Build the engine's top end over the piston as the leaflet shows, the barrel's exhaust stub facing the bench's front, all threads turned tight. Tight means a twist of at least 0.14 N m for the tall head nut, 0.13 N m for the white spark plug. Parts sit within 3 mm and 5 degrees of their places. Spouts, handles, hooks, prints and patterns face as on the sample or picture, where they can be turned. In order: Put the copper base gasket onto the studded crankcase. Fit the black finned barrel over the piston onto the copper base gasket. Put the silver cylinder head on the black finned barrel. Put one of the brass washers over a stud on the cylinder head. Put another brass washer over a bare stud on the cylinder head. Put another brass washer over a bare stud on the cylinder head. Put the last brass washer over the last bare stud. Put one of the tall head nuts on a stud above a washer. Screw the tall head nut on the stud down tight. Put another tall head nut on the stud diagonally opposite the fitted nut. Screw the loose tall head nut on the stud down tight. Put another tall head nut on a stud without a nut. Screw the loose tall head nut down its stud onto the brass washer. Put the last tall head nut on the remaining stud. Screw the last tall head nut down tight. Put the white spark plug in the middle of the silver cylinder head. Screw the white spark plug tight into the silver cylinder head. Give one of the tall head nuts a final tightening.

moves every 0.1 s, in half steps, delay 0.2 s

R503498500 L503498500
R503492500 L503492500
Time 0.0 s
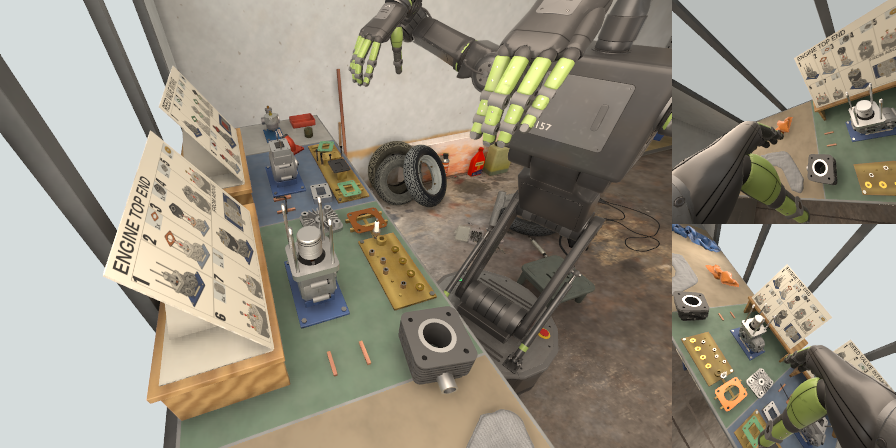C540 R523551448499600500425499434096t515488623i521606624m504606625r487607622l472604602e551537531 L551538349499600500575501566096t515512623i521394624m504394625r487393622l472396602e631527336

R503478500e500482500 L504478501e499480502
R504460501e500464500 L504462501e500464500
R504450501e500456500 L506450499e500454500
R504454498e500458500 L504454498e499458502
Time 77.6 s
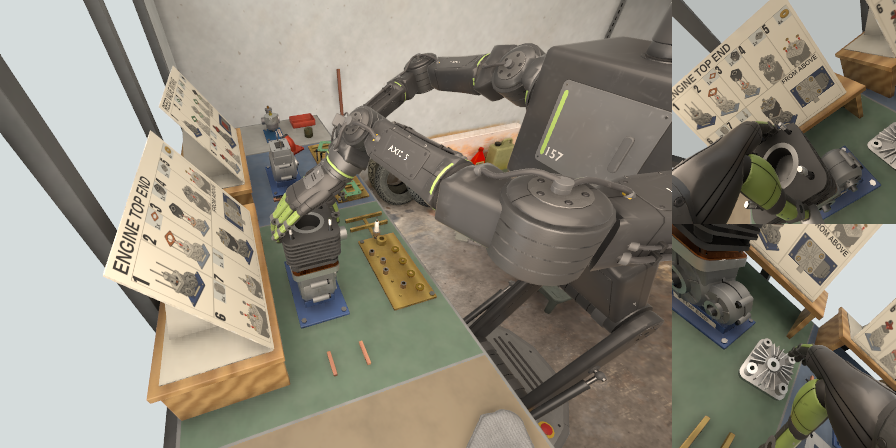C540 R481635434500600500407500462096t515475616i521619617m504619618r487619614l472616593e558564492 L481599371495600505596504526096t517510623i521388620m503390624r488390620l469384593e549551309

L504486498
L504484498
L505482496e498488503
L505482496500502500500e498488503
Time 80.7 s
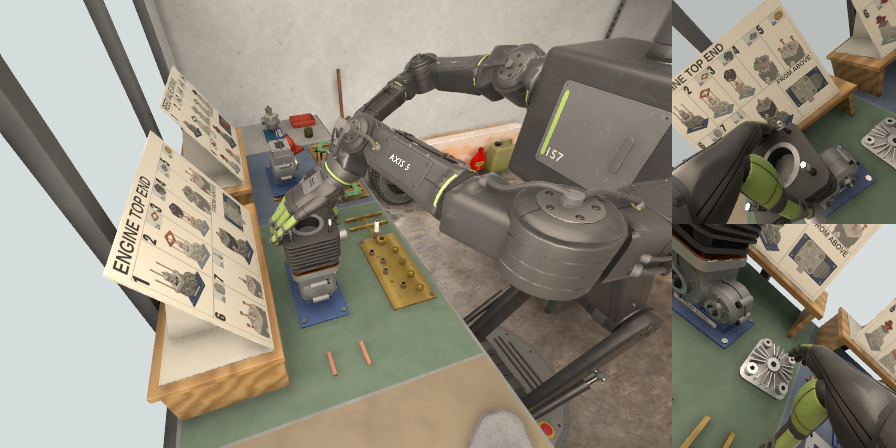C540 R481635434500600500407500462096t515475616i521619617m504619618r487619614l472616593e558564492 L480600370496600508598502520096t523510623i520388620m501391624r487392621l469384593e549552306

Ll499501501
Ll499502502
Ll499503503
hold
Ll501503503
L506524499501504496500
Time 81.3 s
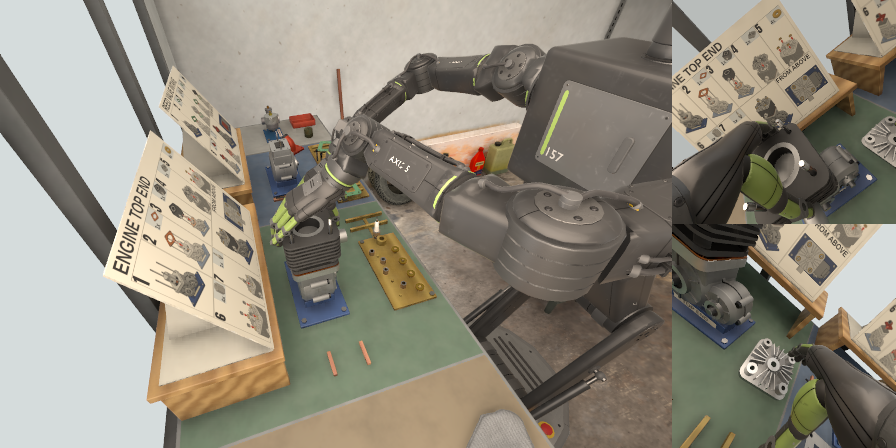C540 R481635434500600500407500462096t515475616i521619617m504619618r487619614l472616593e558564492 L480601370496600508598502519096t523510623i520388620m501391624r487392621l467384594e549552306

L506526499498502496500
L506528499498500496500
L506530499498500496500
L508532499498500496500l501498498
L508532499498498496500l502497497
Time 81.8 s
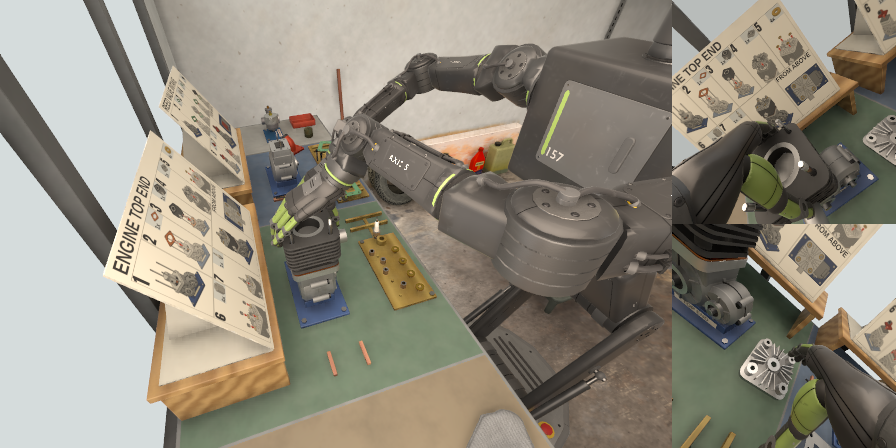C540 R482634434500600501407500462096t515475616i521619617m504619618r487619614l472616593e558564492 L480601370497600506598502520096t523510623i520388620m502391624r487392621l467385595e549552307

L507534498498498496500l503497497
L507536498498498496500l503500500
L507538498495498496500l503504504
L507542498495496496500l501506505
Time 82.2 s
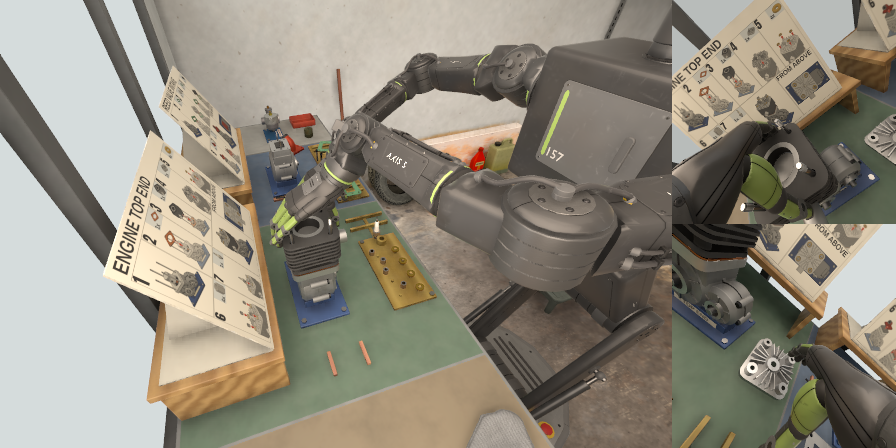C540 R482634434500600500407500462096t515475616i521619617m504619618r487619614l472616593e558564492 L480602370497600505597501522096t521510623i521388620m502391624r488391621l468382592e549552309

L507544498495496496500
L508544499494496495500l499501501
Ll499503503
Ll501505504
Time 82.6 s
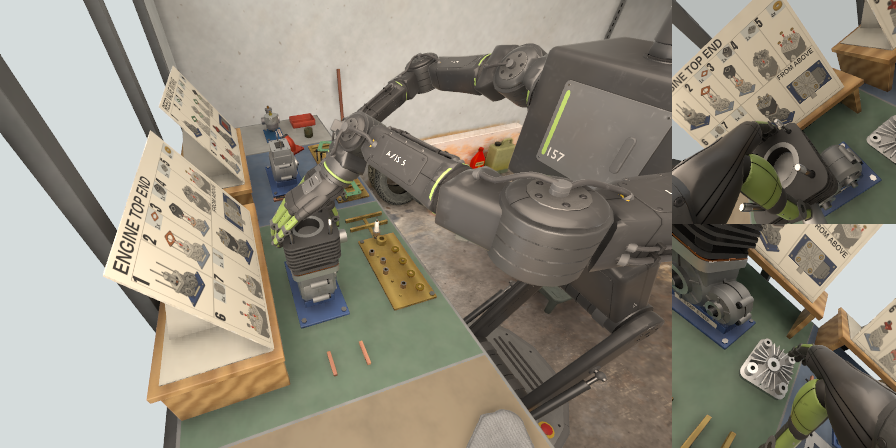C540 R482634434500600500407500462096t515475616i521619617m504619618r487619614l472616593e558564492 L480602371498600503597501525096t520510623i521389620m503391624r488391621l469385594e549552310

L508544496l503505504
Ll505505504
Ll506504503
L508546496498498496500
L508544499l500498499
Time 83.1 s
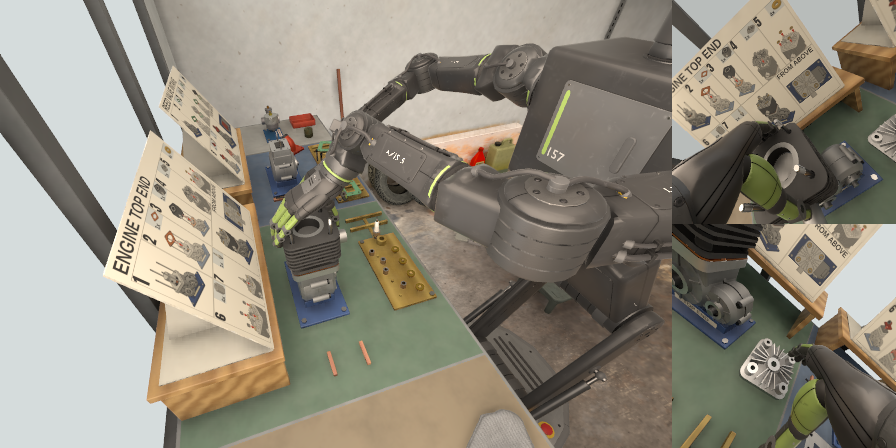C540 R482634434500600500407500462096t515475616i521619617m504619618r487619614l472616593e558564492 L480602370498600502597501525096t519510623i521389620m503391624r488391621l467386595e548552311

hold
Ll498496496
Ll497495494
Ll496496495
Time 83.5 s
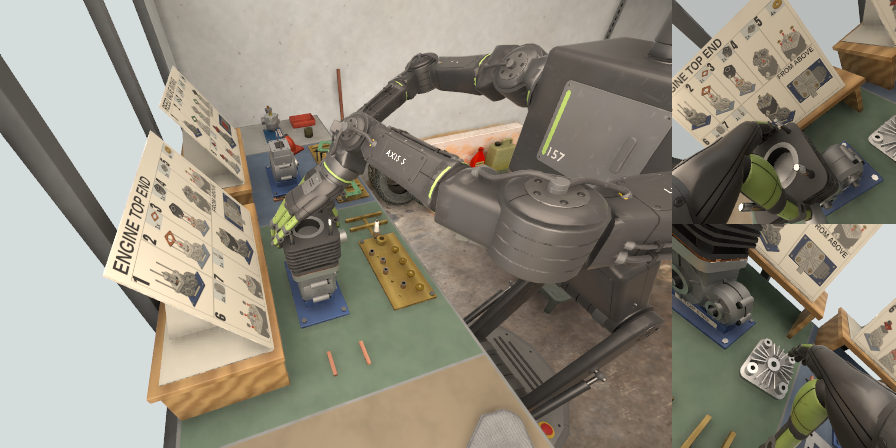C540 R482634434500600500407500462096t515475616i521619617m504619618r487619614l472616593e558564492 L480602370498600502597502525096t519510623i521389620m503391624r488391621l467383592e548552311

Ll496497495
Ll498496495
Ll500498497
Ll501499499
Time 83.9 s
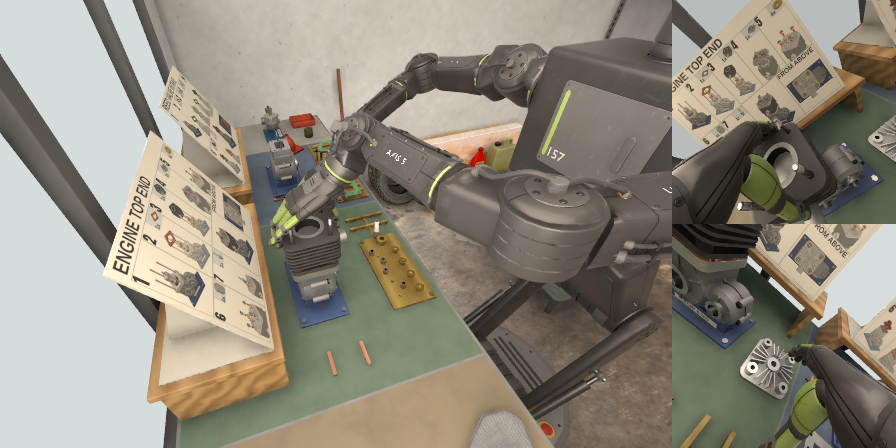C540 R482634434500600500407500462096t515475616i521619617m504619618r487619614l472616593e558564492 L480602371497600502597502526096t518509623i521388620m503390624r488390620l463378587e548552311

hold
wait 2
L508528496
L508516496
L507506498
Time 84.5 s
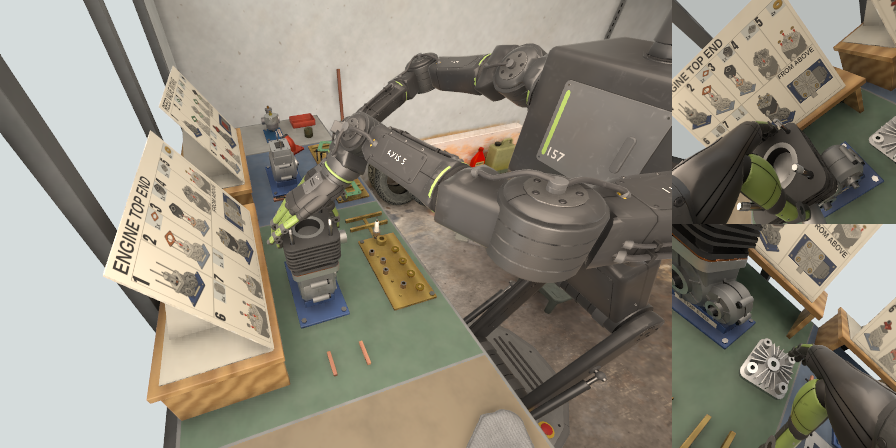C540 R482634434500600500407500462096t515475616i521619617m504619618r487619614l472616593e558564492 L480602371497600502597503526096t518510623i521389620m503390624r488390620l464376584e548552311

L508498496
L508496496e499494504
Le500492503
hold
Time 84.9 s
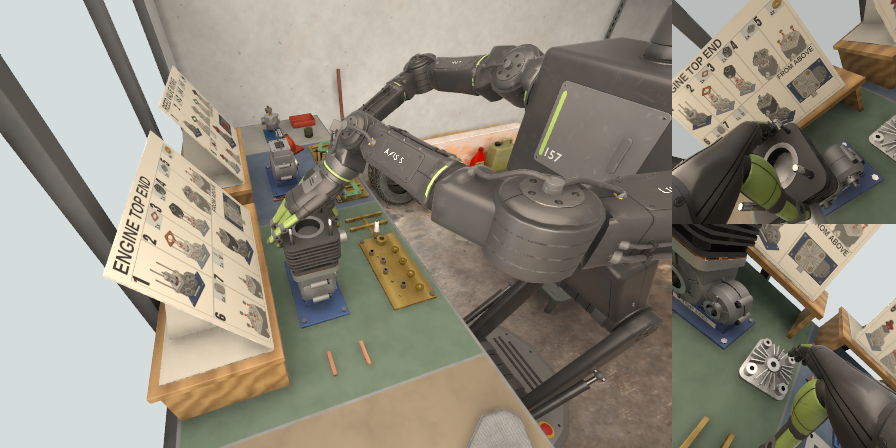C540 R481635434500600500407500462096t515475616i521619617m504619618r487619614l472616593e558564492 L480602371498600501597502526096t518509623i521389620m503390624r488390620l464376584e548552311

hold
Lt494485503i500503501m500491498r499492497
Lt491517493i501491494m500487496r498483492
Lt491520492i502493495m500484495r498483491
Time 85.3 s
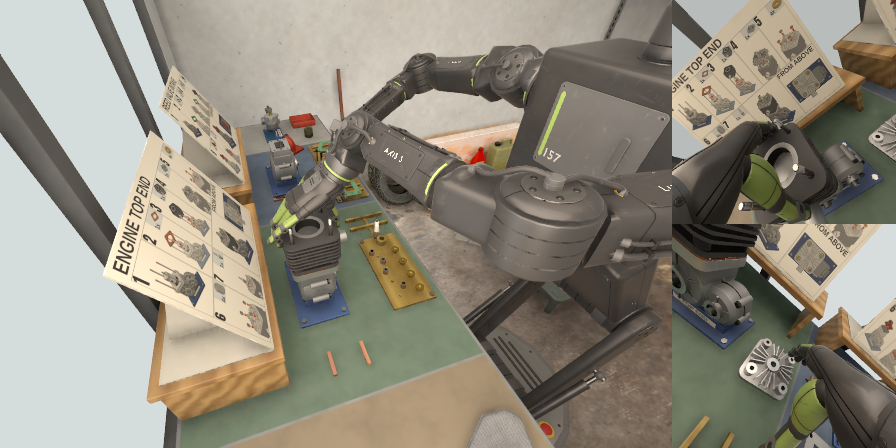C540 R481635434500600500407500462096t515475616i521619617m504619618r487619614l472616593e558564492 L480602371498600501597502526096t518509623i521388620m503390624r488390620l464376584e548551310

Lt493519491i503489493m500492498r499491495
L501506498t497510494i501500501m500502501r500502502l499500501
Li499507505m501506503r500507504
Li499507505m501506502r500506504l499501501
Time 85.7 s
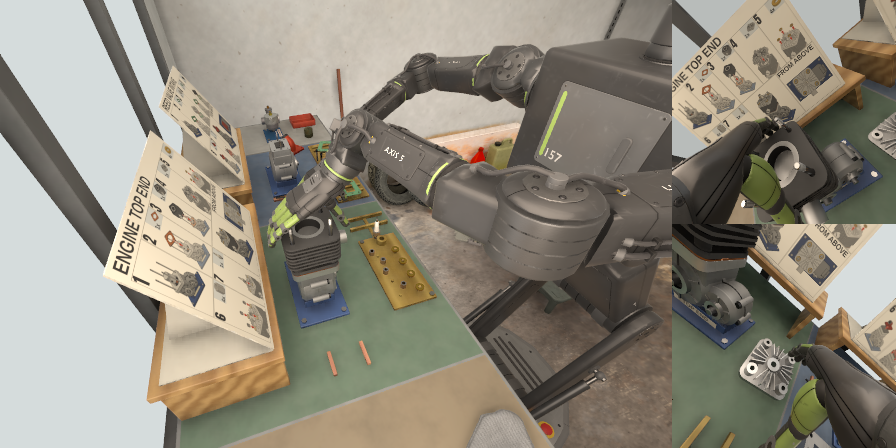C540 R481635434500600501407500462096t515475616i521619617m504619618r487619614l472616593e558564492 L481602370500600501597500526096t509527616i523377613m503375620r486373612l463376584e548550311

Lt499500500i499507505m501503502
Lt500499501i500507505r500501501
Lr500501500
hold
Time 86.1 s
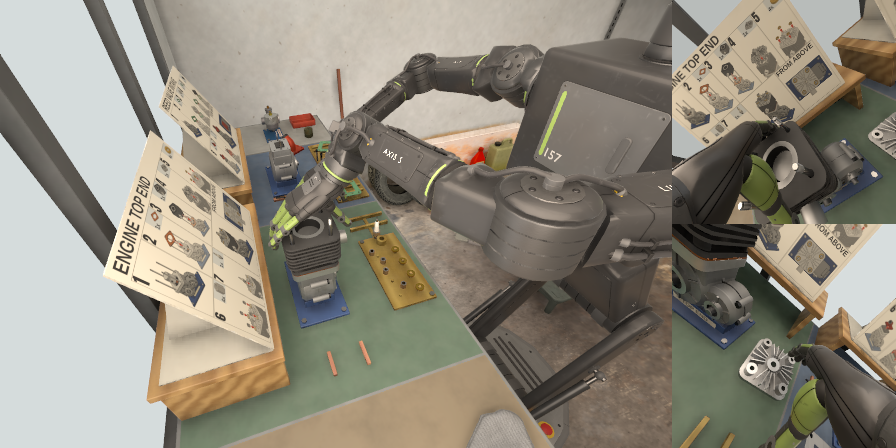C540 R481635434500600500407500462096t515475616i521619617m504619618r487619614l472616593e558564492 L481602370500600501597500526096t508530614i522383618m504381623r486380617l462377585e548551311

Li499508504
L507500500t500502499
L506490499i498508504
L504474498
L506452499500498500500i498504502
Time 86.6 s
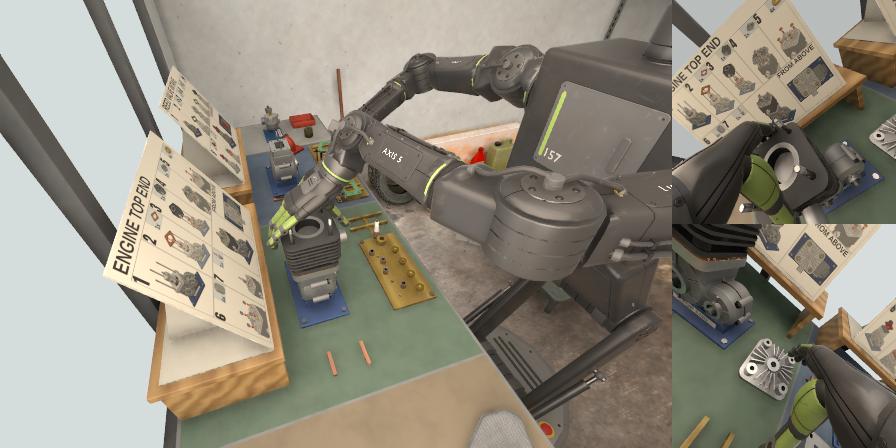C540 R481635434500600500407500462096t515475616i521619617m504619618r487619614l472616593e558564492 L480602370499600501597500526096t508528615i523383619m504382624r486381617l462377585e548551311

L506432499498496499500i499496498
L506414499500494497500i501494497
L508404493500494497500e503446512
L524418468502500501500e509450464
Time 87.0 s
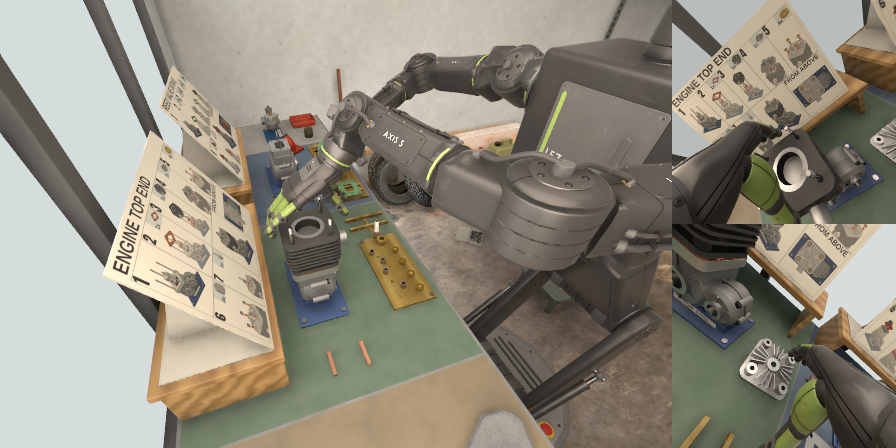C540 R481635434500600500407500462096t515475616i521619617m504619618r487619614l472616593e558564492 L481593370500600501596500527096t508527616i521387621m504382624r486381617l462377585e548546312

L545442441506506505500i501498499e518464413
L559464419511510508500e529484379
L565478411513514510500e539504372
L565486411514514508500t499503498e551516373
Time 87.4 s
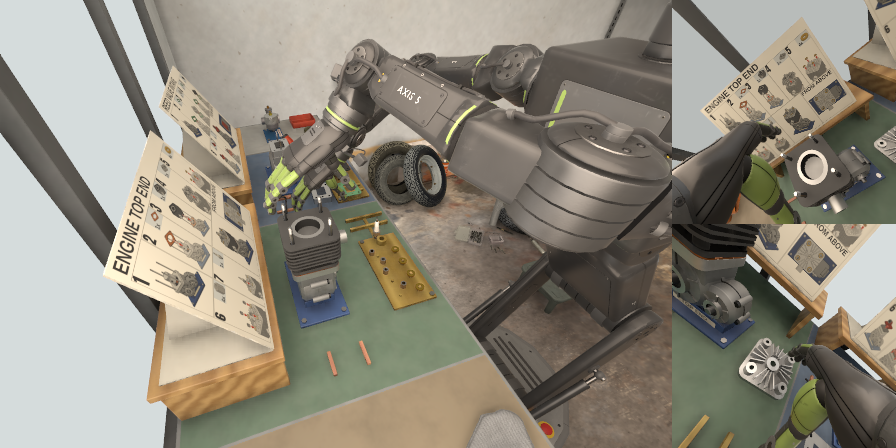C540 R481635434500600500407500462096t515475616i521619617m504619618r487619614l472616593e558564492 L485576364499600503596500527096t508527616i522384620m504382624r486381617l462377585e551536303

L563488413514514508500e561518383
L565486414514514508500
L565486414514514508500
L563486413513514510500
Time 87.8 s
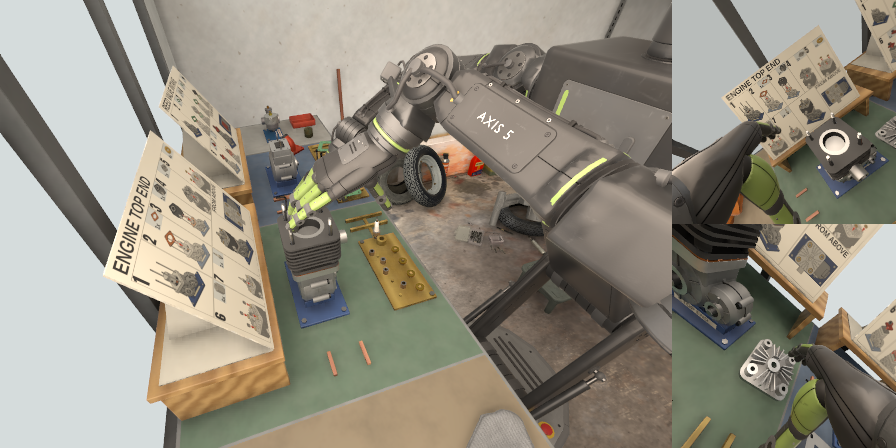C540 R481635434500600501407500462096t515475616i521619617m504619618r487619614l472616593e558564492 L498572346492599513598505518096t508529615i522383619m504382624r486381617l462377585e562538276

L565486411511514508500
L565486411511514508500e617518418
L563486413514514508500
L563484413514514508500
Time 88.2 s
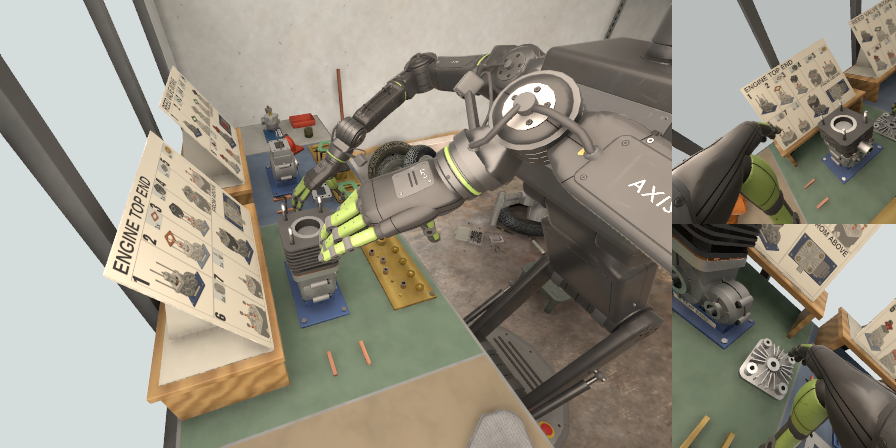C540 R481635434500600500407500462096t515475616i521619617m504619618r487619614l472616593e558564492 L512569327487596523599511508096t508529614i522383619m504382624r486381617l462377585e582544254

L563486413513512510500
L563486413513512510500
L561486413514514508500
L556486419512512507500
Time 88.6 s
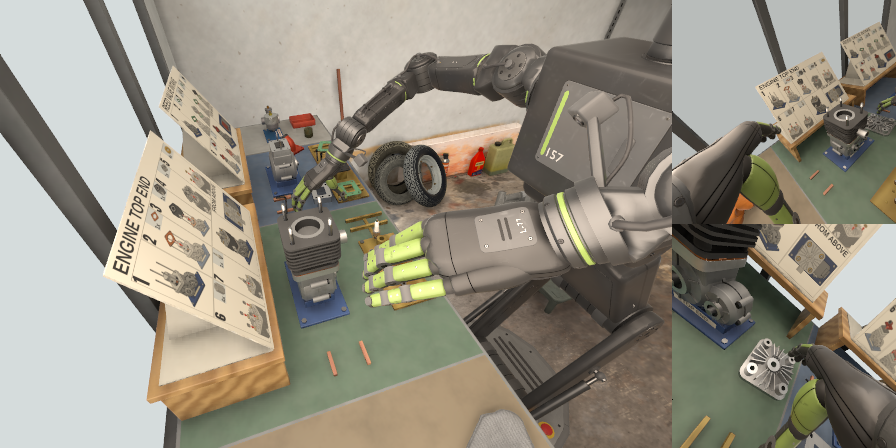C540 R481635434500600500407500462096t515475616i521619617m504619618r487619614l472616593e558564492 L525566309483593534598518499096t508529614i522383619m504382624r486381617l462377585e611548241

L549488429510510507500
L538490446508508506500
L528492463506506505500
L516496482503504502500
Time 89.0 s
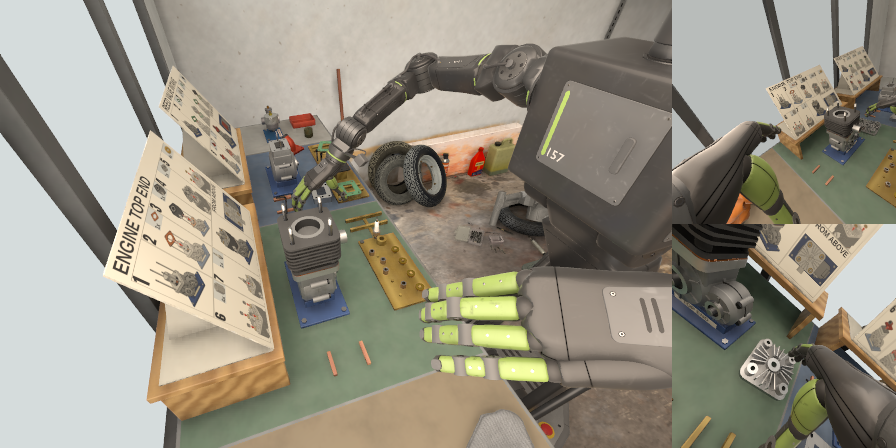C540 R481635434500600501407500462096t515475616i521619617m504619618r487619614l472616593e558564492 L538563290481588544597525492096t508529614i522383619m504382624r486381617l462377585e640548240

hold
L502498501
hold
hold
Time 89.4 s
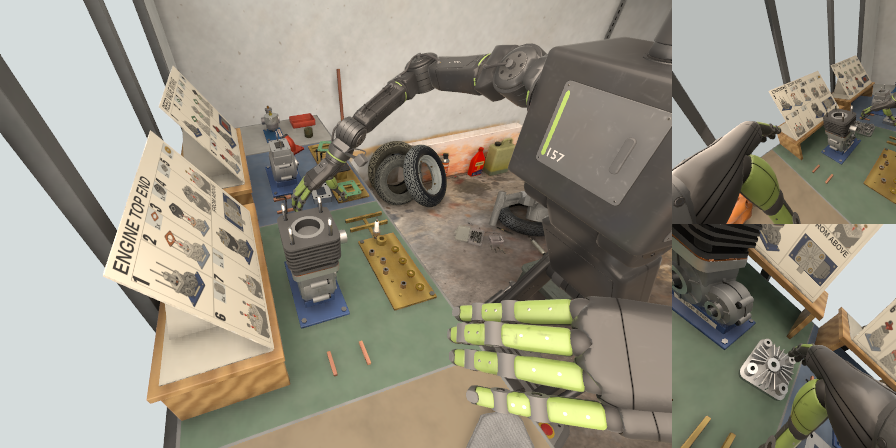C540 R481635434500600501407500462096t515475616i521619617m504619618r487619614l472616593e558564492 L541563287480586547596527491096t508529614i522383619m504382624r486381617l462377585e643548241

hold
hold
hold
L500500503
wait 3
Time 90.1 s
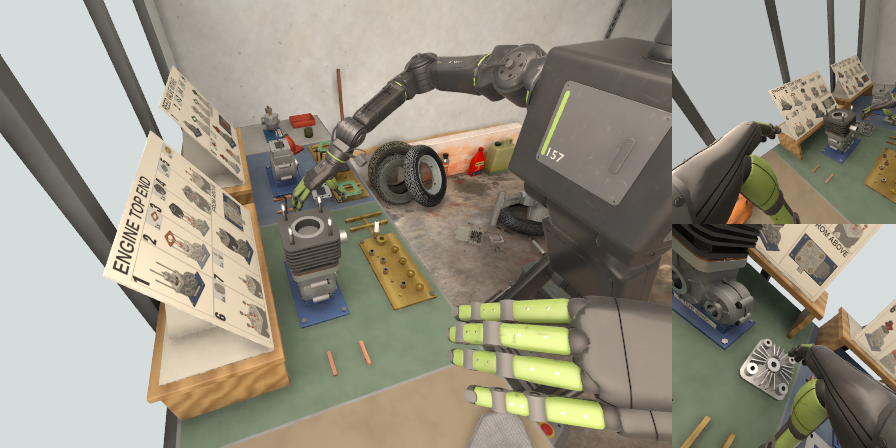C540 R481635434500600501407500462096t515475616i521619617m504619618r487619614l472616593e558564492 L540563287481586547596527490096t508529614i522383619m504382624r486381617l462377585e643548241

R487496488
R469496474
R456496465498498499500
R453498462
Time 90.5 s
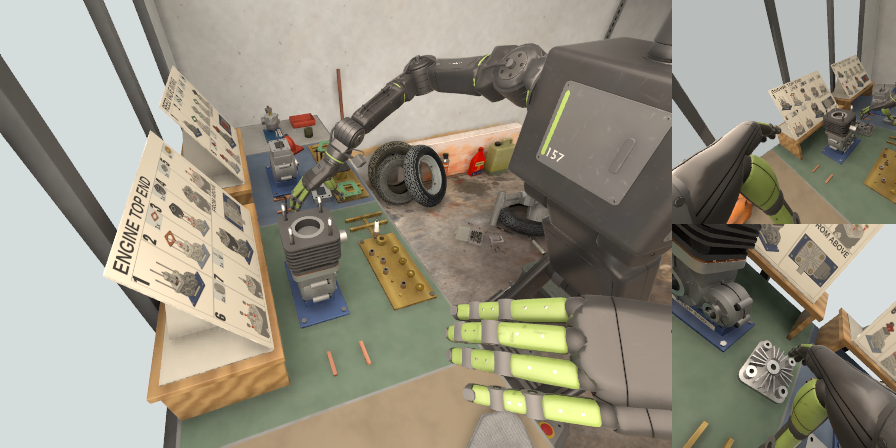C540 R479634432500600500407500462096t515475616i521619617m504619618r487619614l472616593e557565491 L540563287481586547596527490096t508529614i522383619m504382624r486381617l462377585e643548241

R461496468
R474496478
R488496489500500503500
hold
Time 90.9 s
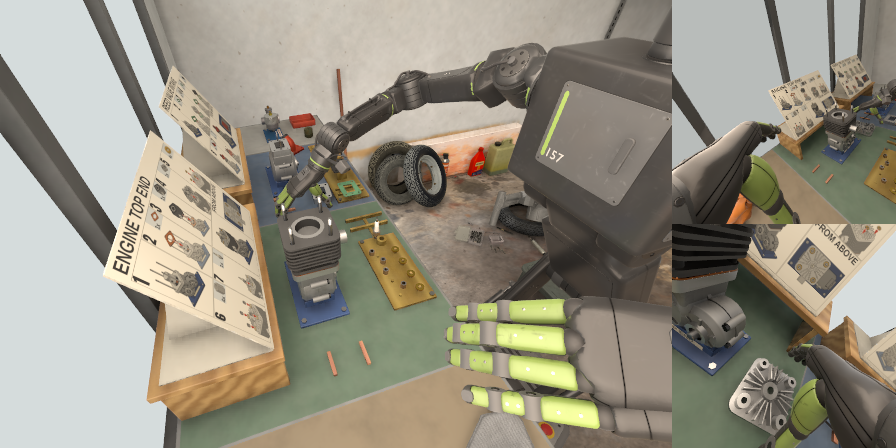C540 R470634425501600500408501461096t515475616i521619617m504619618r487619614l472616593e550573484 L540563287481586547596527490096t508529614i522383619m504382624r486381617l462377585e643548241

L503498502
hold
hold
hold
hold
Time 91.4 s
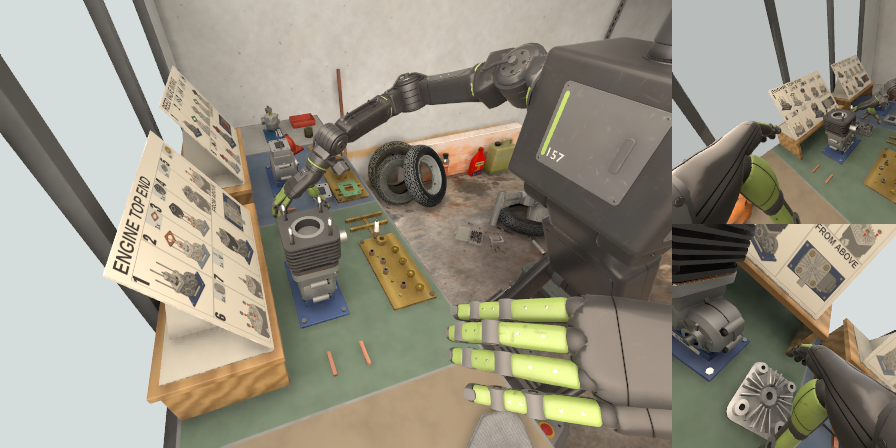C540 R469634424500600500408500461096t515475616i521619617m504619618r487619614l472616593e549574483 L540563288481586547596527490096t508529614i522383619m504382624r486381617l462377585e643548241

R502498501
R500498503
hold
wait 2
R502520501
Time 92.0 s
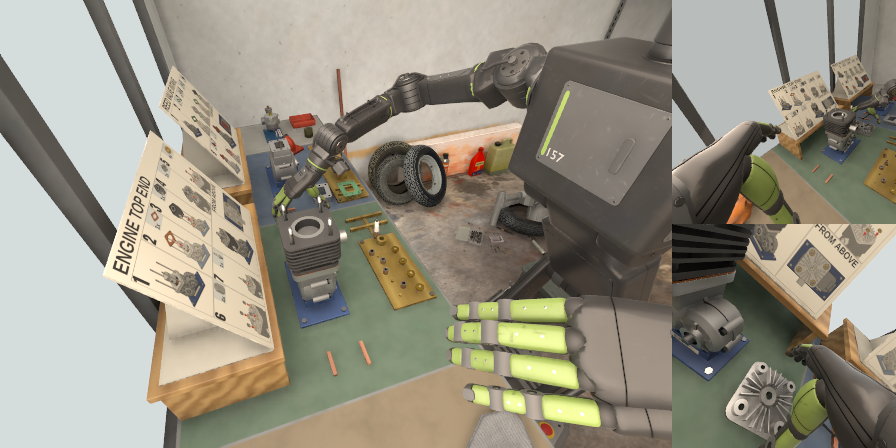C540 R469634424500600500408500461096t515475616i521619617m504619618r487619614l472616593e549574483 L540563287481586547596527490096t508529614i522383619m504382624r486381617l462377585e643548241

R502540501
R503548500
R502544501
R503540500
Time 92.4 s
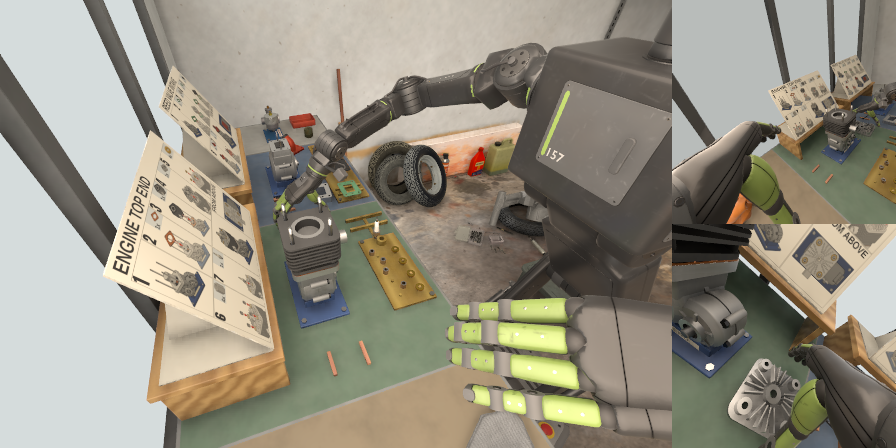C540 R469640425500600500408500461096t515475616i521619617m504619618r487619614l472616593e549576482 L540563287481586547596527490096t508529614i522383619m504382624r486381617l462377585e643548241

R502534501
R503518500
hold
R502498501
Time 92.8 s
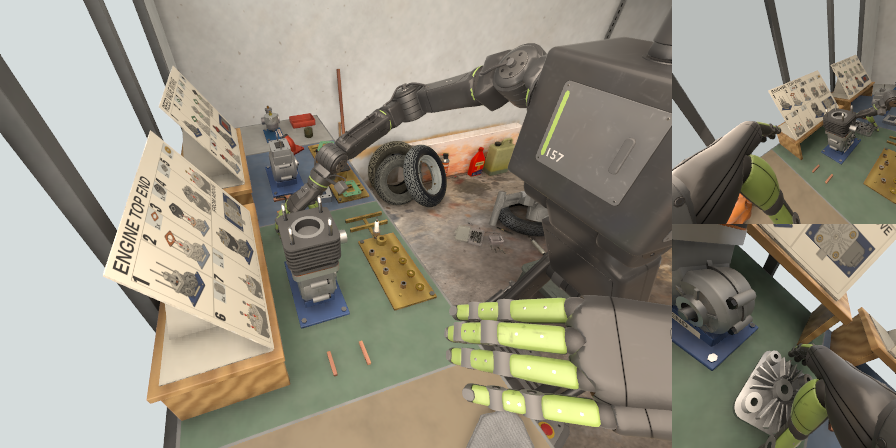C540 R469649424500600500408500461096t515475616i521619617m504619618r487619614l472616593e549580480 L540563287481586547596527490096t508529614i522383619m504382624r486381617l462377585e643548241

hold
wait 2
R502502501
R502504501
R503504500
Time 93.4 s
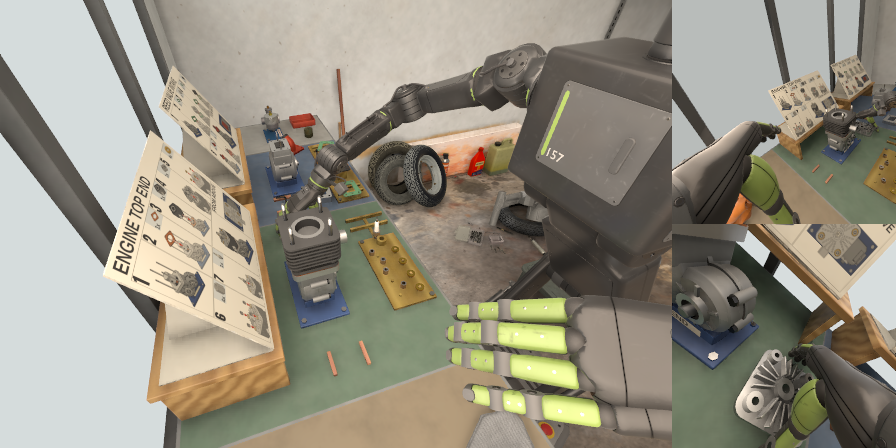C540 R469649425500600500408500461096t515475616i521619617m504619618r487619614l472616593e549581480 L540563287481586547596527490096t508529614i522383619m504382624r486381617l462377585e643548241

R501502498
R500504500
R502504501
R502504501
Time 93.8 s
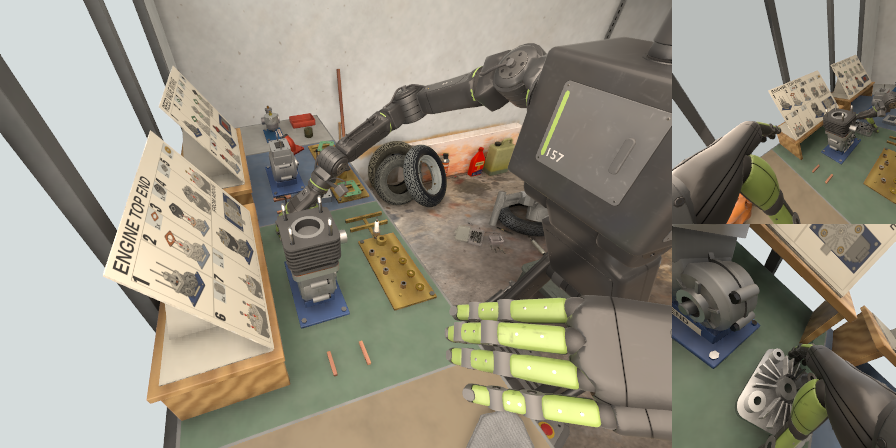C540 R469650424500600500408500461096t515475616i521619617m504619618r487619614l472616593e549581479 L540563287481586547596527490096t508529614i522383619m504382624r486381617l462377585e643548241

R502502501
R503502500
R503498500
hold
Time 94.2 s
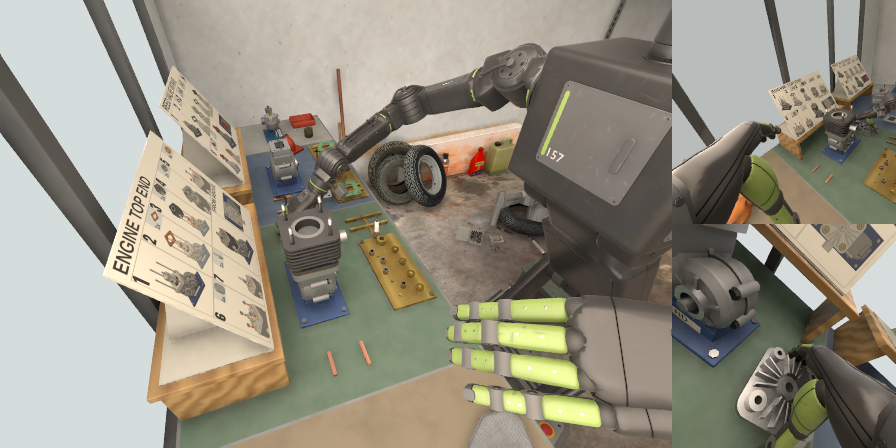C540 R469651425500600500408500461096t515475616i521619617m504619618r487619614l472616593e549582479 L540563287481586547596527490096t508529614i522383619m504382624r486381617l462377585e643548241

hold
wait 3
R499492502t500505503i500493504m500494503r500495504l500495504
R499488502
Ri500494504m500495503r500494504l500495504
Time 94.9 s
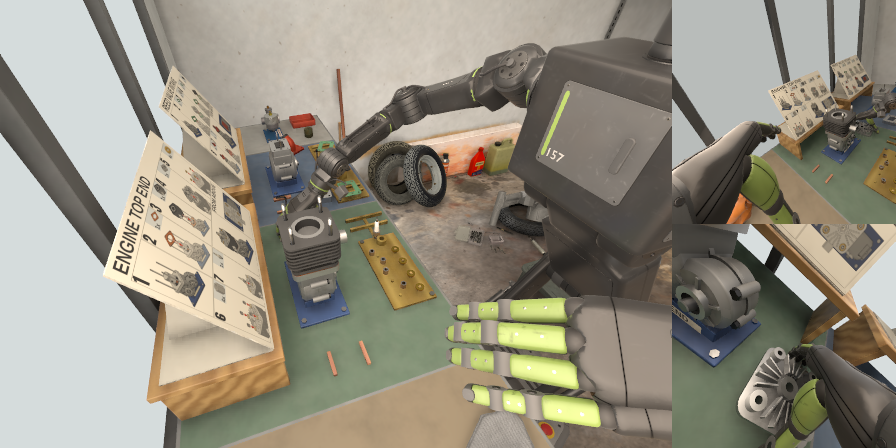C540 R469651424500600500408500461096t515475616i521618617m504619618r487619614l472616593e549582479 L540563287481586547596527490096t508529614i522383619m504382624r486381617l462377585e643548241

R502496501t500502501i500495503m500496503r500493504l500495504
Rt500502501i500494503m500496503r500493503l500495504
R502498501500502500500i500499500m500495503r500493502l500496503
Rt500504502m500495502r500494501l500494504
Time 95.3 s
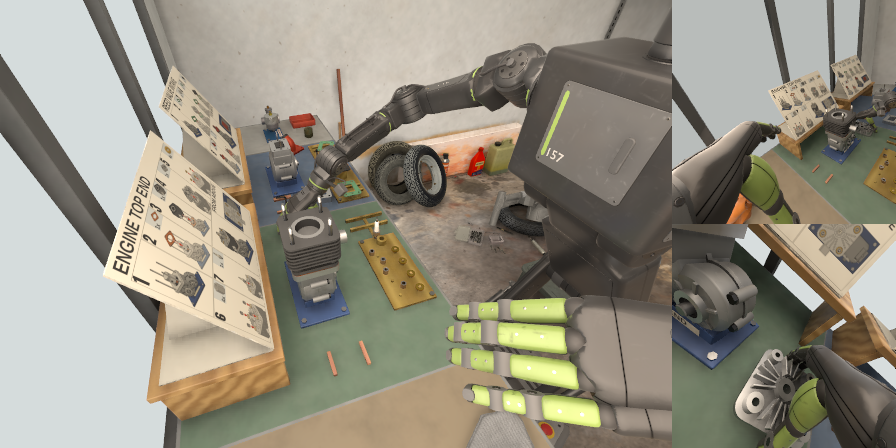C540 R468650424500600500408500461096t515481619i521611622m504612622r488611620l472609599e549581480 L540563287481586547596527490096t508529614i522383619m504382624r486381617l462377585e643548241

Rt500505503m500495502
Rt500502501m500494501r500499500
Rt500500499l500496502
Rm500495501
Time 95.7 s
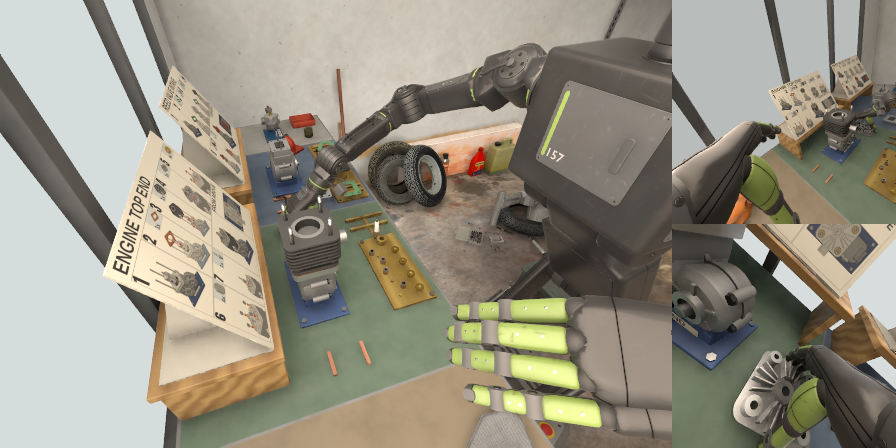C540 R468649425500600500407500462096t515482621i521611621m504608625r487606621l472602604e549581480 L540563287481586547596527490096t508529614i522383619m504382624r486381617l462377585e643548241

Rm500496501
Rl500503499
Rm500494501
Rt500499500m500496501l501499500
Rm500494501l501496502
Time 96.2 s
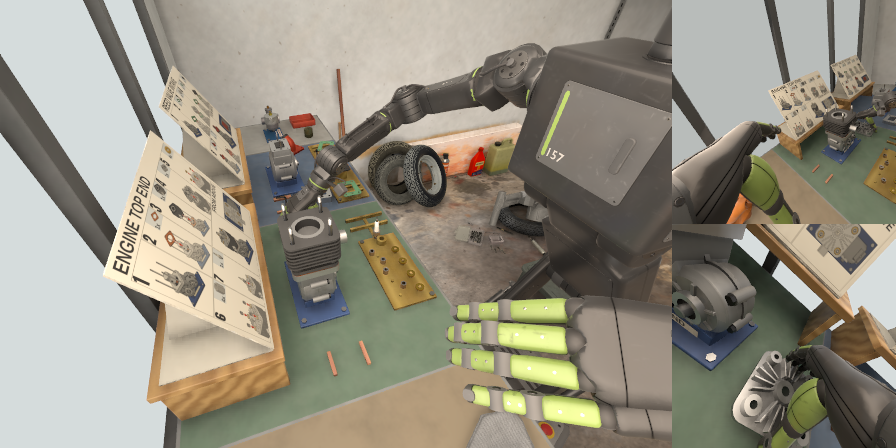C540 R468649424499600500407499462096t515482619i521611621m504606625r487606621l472601604e549581480 L540563287481586547596527490096t508529614i522383619m504382624r486381617l462377585e643548241

Rl500495502
Rl500499500
Rm500494500l500501500
R506502502500500500500l500503499
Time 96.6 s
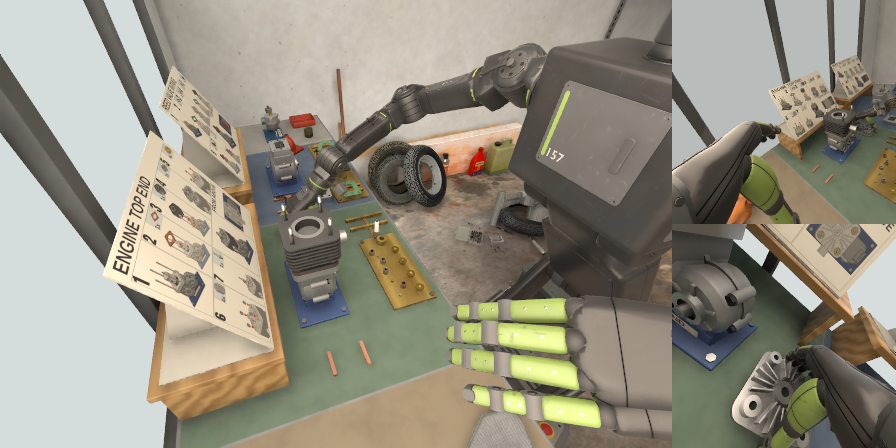C540 R468649424499600500407499462096t515480619i521611621m504605625r487605621l472596607e549581480 L540563287481586547596527490096t508529614i522383619m504382624r486381617l462377585e643548241

R508500503498500503500t500502501m500499501r500499500l500505498
R508500503t500511503i500496501m500497501r500497501
R506498502t500520505i500491503m500493501r500496501
Rt500526505i500487504m500489501r500494501l500499500
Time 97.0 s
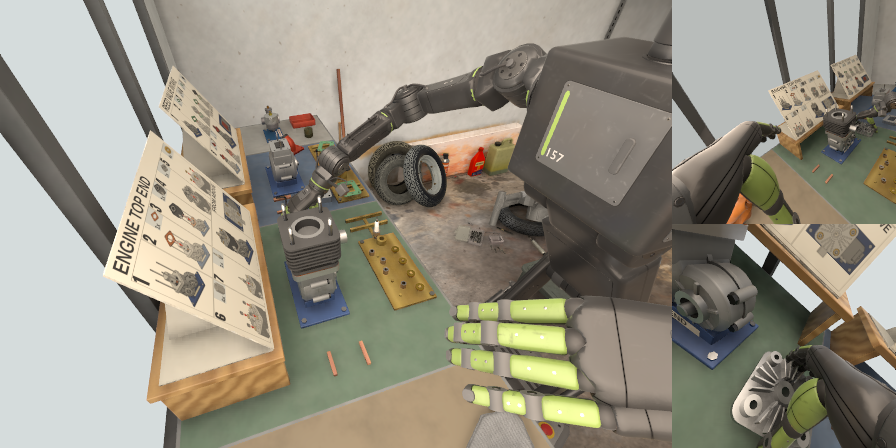C540 R469650425498600499407497462096t515481620i521611621m504605625r487605621l472600605e549581480 L540563287481586547596527490096t508529614i522383619m504382624r486381617l462377585e643548241

Rt499523504m501486501
Rr501493502l500501500
Rl499506497
Rt498523504
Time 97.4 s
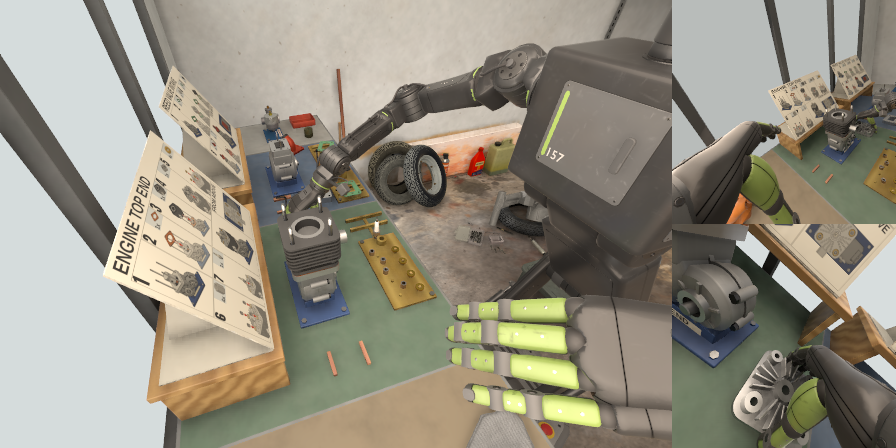C540 R469650425498600499407498462096t516485621i521606623m504605625r487605621l472600604e550581481 L540563287481586547596527490096t508529614i522383619m504382624r486381617l462377585e643548241

Rr501494501l500502499
hold
R502492501
R502480501
R499456502500500503500
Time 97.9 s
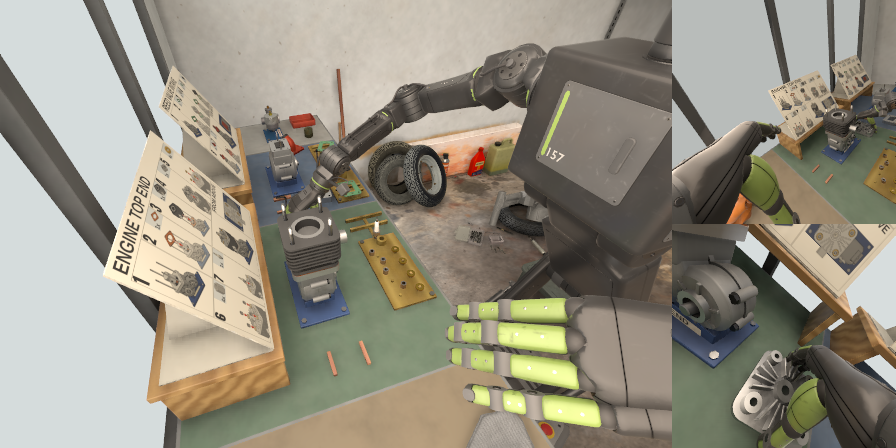C540 R469649425498600499407498462096t516485621i521606623m504605625r488604621l472605602e550581481 L540563287481586547596527490096t508529614i522383619m504382624r486381617l462377585e643548241

R497428500
R501398498t497523504i499492502l500499501
R504384495
R502378494500500500500
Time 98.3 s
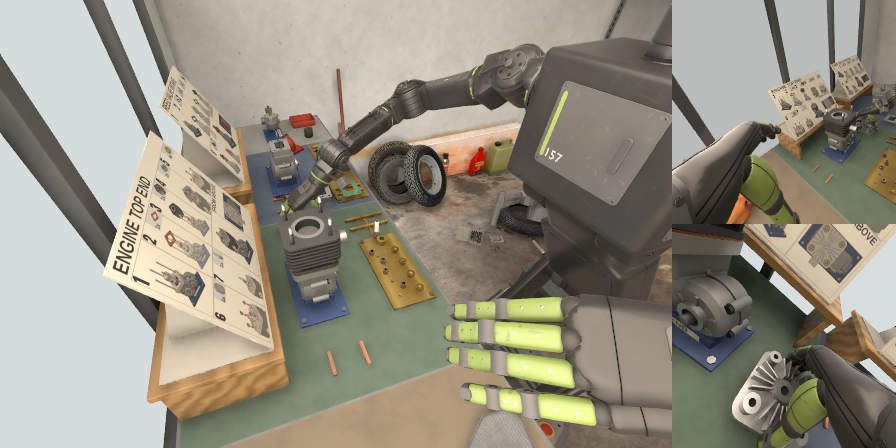C540 R469643425498600499407497462096t516485621i521605623m504604625r488604621l472604602e550578483 L540563288481586547596526490096t508529614i522383619m504382624r486381617l462377585e643548241

R503380490
R502380487
R504382488501502498500
R504380488
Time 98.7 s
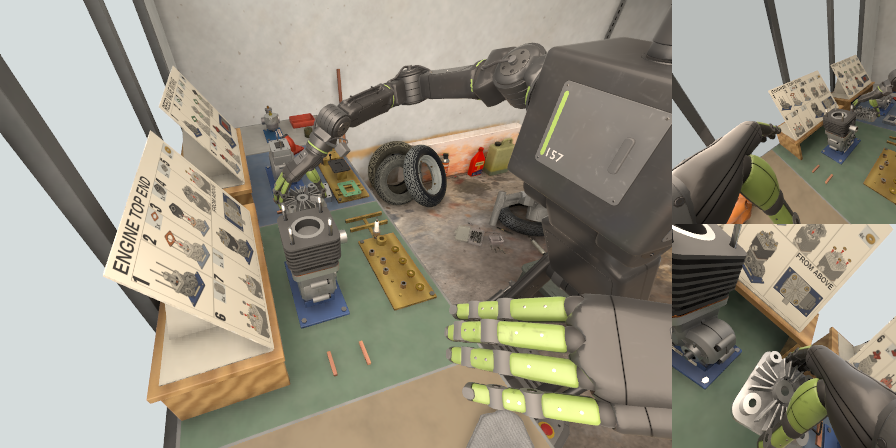C540 R469619424497600499407497462096t515485621i521605623m504604625r488604621l472603603e549570485 L540563288481586547596527490096t508529614i522383619m504382624r486381617l462377585e643548241

R505380486
R506386475501500498500
R508394456501502498500e450486460
R513416430e445488451
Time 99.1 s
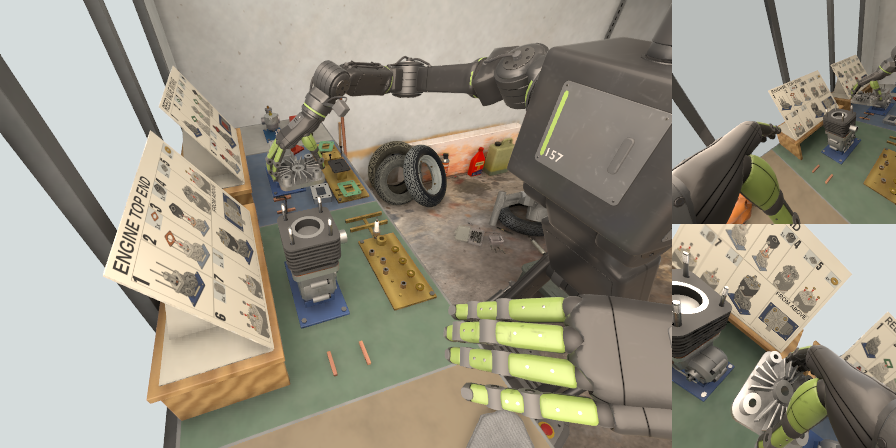C540 R470595421498600499407498463096t515485621i521605623m504604625r488604621l472603603e545565484 L540563288481586547596527490096t508529614i522383619m504382624r486381617l462377585e643548241

R514446408
R517474395501500498500
R519490392t497522503r500493502l500501499
R519496402500502500500
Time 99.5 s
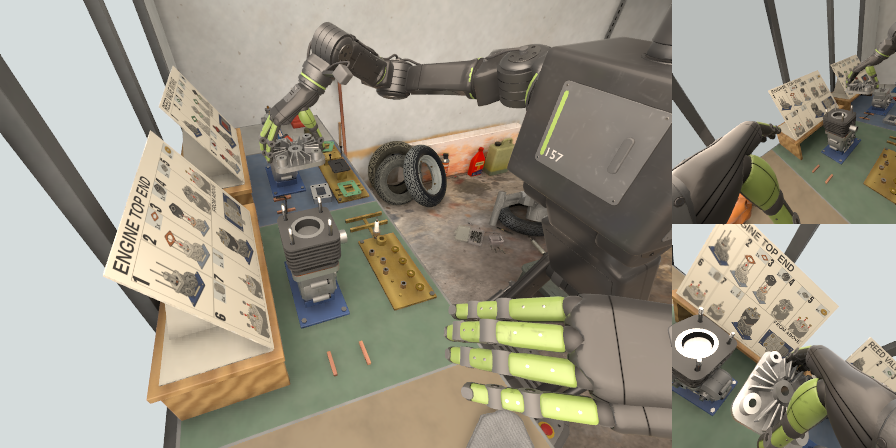C540 R472578404499600499407499464096t515485621i521605623m504604625r488604621l472603603e531563469 L540563288481586547596527490096t508529614i522383619m504382624r486381617l462377585e643548241

R517498415
R514498435t497520503m501486501r501493502l500502499
R510502457
R507502478
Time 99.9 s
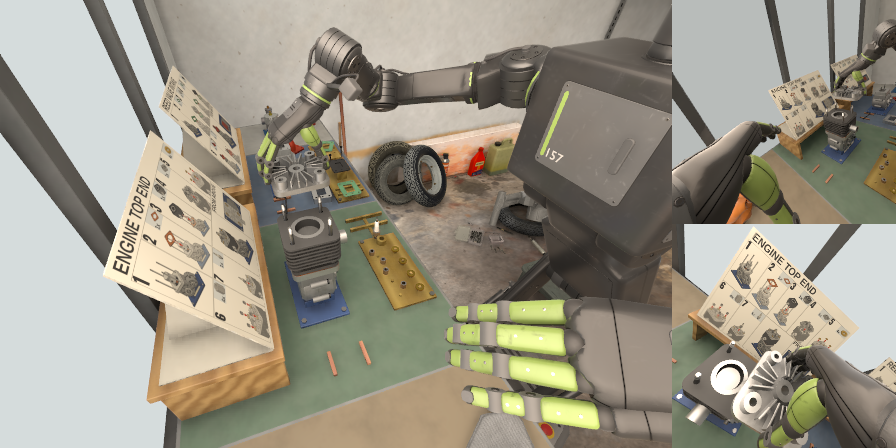C540 R475578386500600500406500465096t515486622i521606623m504605625r487605622l472604602e524565458 L540563287481586547596527490096t508529614i522383619m504382624r486381617l462377585e643548241

R503498492500500500500
hold
Rt496519503r501494501
hold
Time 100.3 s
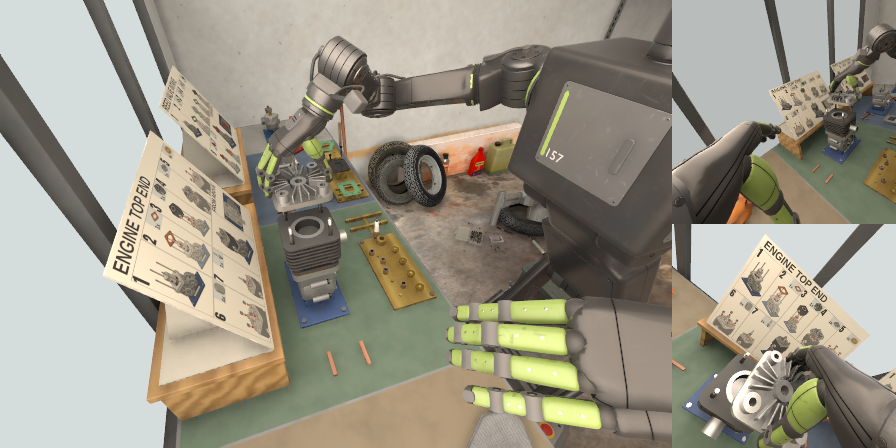C540 R476580379500600500406500465096t516486622i521606623m504605625r488605622l472606601e522566452 L540563287481586547596527490096t508529614i522383619m504382624r486381617l462377585e643548241

hold
hold
hold
Rt501525503i500486504m500483499r500498500
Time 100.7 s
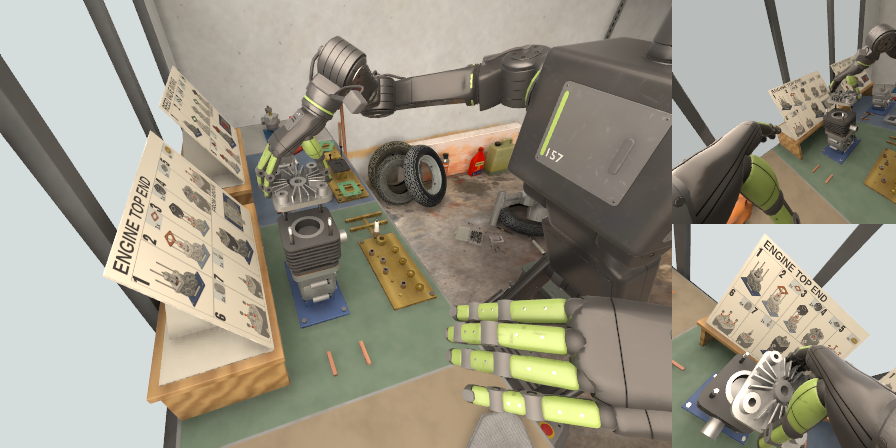C540 R476580379500600500406500465096t515486622i521606623m504605625r488605622l472606601e522566452 L540563287481586547596527490096t508529614i522383619m504382624r486381617l462377585e643548241

R503496500t503527503i500486503m500486499r499500500
R506500485498502499500
R512502467497502498500
R516508459498500496500t501513499i500495500m500494500
